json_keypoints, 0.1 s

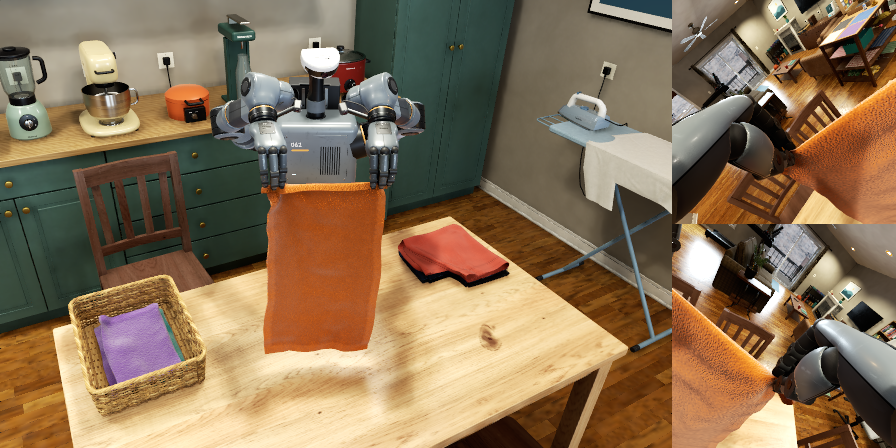R 757 -113 1333, 23 5 -97, 96 16 24, 1, tips 15 36 124, 24 52 125, 6 56 126, -13 47 121. L 753 110 1330, 24 0 -97, -97 1 -24, 0, tips 16 -39 123, 24 -53 125, 6 -52 125, -13 -47 121. Base. Camera 1878 -77 1915, -85 7 -53, 7 100 3
{"right": {"points": [729.0, -118.4, 1449.1, 746.7, -114.3, 1330.0, 766.9, -110.8, 1335.0], "thumb": [15.4, 36.5, 123.8], "index": [23.9, 52.0, 125.0], "middle": [5.6, 56.3, 126.3], "ring": [-12.6, 47.3, 120.9]}, "left": {"points": [724.9, 109.7, 1446.6, 743.4, 110.3, 1327.6, 762.8, 110.2, 1332.3], "thumb": [16.3, -39.1, 123.0], "index": [24.0, -52.8, 124.9], "middle": [5.6, -51.8, 125.1], "ring": [-12.6, -47.4, 120.9]}, "base": [0.0, 0.0, 0.000]}

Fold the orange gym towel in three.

{"right": {"points": [729.3, -119.4, 1448.5, 747.5, -115.5, 1329.6, 766.7, -112.3, 1334.3], "thumb": [21.7, 71.6, 106.3], "index": [22.0, 31.9, 115.3], "middle": [5.6, 42.7, 119.4], "ring": [-13.0, 47.2, 120.9]}, "left": {"points": [725.1, 110.6, 1446.0, 743.6, 111.2, 1327.0, 763.0, 111.1, 1331.7], "thumb": [21.3, -70.3, 107.4], "index": [21.9, -33.1, 115.1], "middle": [5.6, -40.2, 118.9], "ring": [-13.0, -47.3, 120.9]}}
